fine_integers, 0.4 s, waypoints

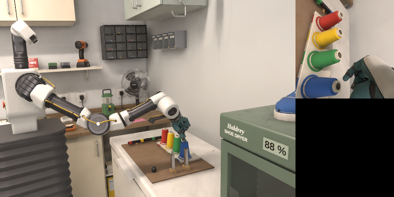R 645 -445 121, 35 -23 -91, 61 79 3, 28, tips 15 17 124, 15 76 126, 6 43 74, -10 40 66, -22 40 59. Base. Camera -88 -1364 545, 49 85 -19, 86 -51 -4
64517,-44484,12052,8851,25754,-1510,2805,1525,1680,12429,1530,7622,12560,649,4348,7418,-1009,4016,6581,-2162,3962,5921,0,0,0

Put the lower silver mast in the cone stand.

62102,-47995,12470,15669,24420,-932,2535,1521,1952,12408,1543,7318,12524,549,4348,7418,-1008,4016,6650,-2062,3862,5921,-4,-12,-1
